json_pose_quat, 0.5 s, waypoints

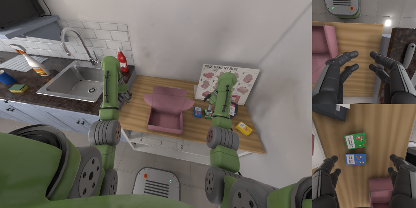R 588 -280 929, 0 0 -100, -100 4 0, 125, tips 19 -70 147, 18 70 147, -18 71 147, -18 -70 147. L 502 297 1007, 0 0 -100, 0 100 0, 26, tips 18 21 147, 18 -21 147, -18 -21 147, -18 21 147. Base. Camera 103 15 1538, 60 10 -80, 17 -99 0
{"right": {"position": [0.588, -0.280, 0.929], "rotation": [0.001, -0.692, 0.722, -0.001], "gripper": 0.125, "thumb": [0.019, -0.070, 0.147], "index": [0.018, 0.070, 0.147], "middle": [-0.018, 0.071, 0.147], "ring": [-0.018, -0.070, 0.147]}, "left": {"position": [0.502, 0.297, 1.007], "rotation": [0.000, 0.000, -1.000, -0.001], "gripper": 0.026, "thumb": [0.018, 0.021, 0.147], "index": [0.018, -0.021, 0.147], "middle": [-0.018, -0.021, 0.147], "ring": [-0.018, 0.021, 0.147]}, "base": [0.000, 0.000, 0.000]}

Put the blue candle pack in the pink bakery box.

{"right": {"position": [0.590, -0.281, 0.927], "rotation": [0.000, -0.692, 0.722, 0.001], "thumb": [0.019, -0.071, 0.147], "index": [0.018, 0.071, 0.147], "middle": [-0.018, 0.072, 0.147]}, "left": {"position": [0.505, 0.296, 1.006], "rotation": [0.002, 0.000, -1.000, -0.002], "index": [0.018, -0.022, 0.147]}, "base": [0.001, 0.000, 0.000]}
